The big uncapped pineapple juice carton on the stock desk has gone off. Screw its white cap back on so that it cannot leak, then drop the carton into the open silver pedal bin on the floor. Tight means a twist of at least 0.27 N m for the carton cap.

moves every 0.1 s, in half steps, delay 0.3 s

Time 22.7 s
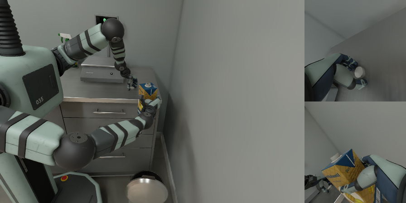C530 R506599430457507590590499543066t512498605i516577605m503577605r489577602e461580321 L477619498501600501443501418047t513490604i517431605m503431605r489430602e462523430

Lm500499501
hold
R500496500 Lm500498501e498496509
Lt501501500e484474531
Le474458551
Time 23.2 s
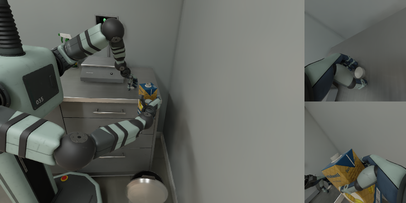C530 R506600430457507590590499543066t512498605i516577605m503577605r489577602e461580322 L477619498500600501443501418047t512491605i517431605m503432605r489430602e462523430

L497508498t501501499e469456562
Le464460568
L497506498m500497500e462468571
Lt501500500e459474574
Le457482580
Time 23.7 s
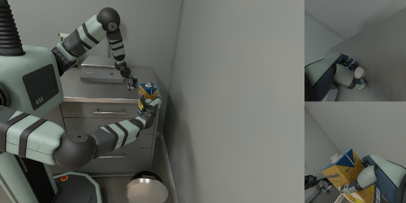C530 R506599430457508590590499543066t512498605i516577605m503577605r489577602e461580322 L477619498500600501443501418047t512491604i517431605m503432605r489430602e457514439

Lm501497501e456488582
L497504500t500499500i500501500e456498582
L497504500500498500500e455506584
Rt502536497i501478499 Le456516582
Lm500497501e456522582
